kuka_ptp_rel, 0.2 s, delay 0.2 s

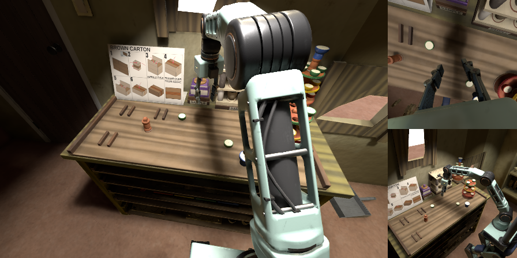R joints -23 36 -10 69 7 71 -15, 613 179 184, 8 4 -100, 47 -88 1, 56. Torso joints 267. Base. Head 8 45. Camera 0 146 605, 70 10 -71, 14 -99 0

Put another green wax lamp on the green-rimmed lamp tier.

PTP_REL {A1 -2.23, A2 4.58, A3 0.22, A4 -4.49, A5 0.09, A6 -0.67, A7 4.27}
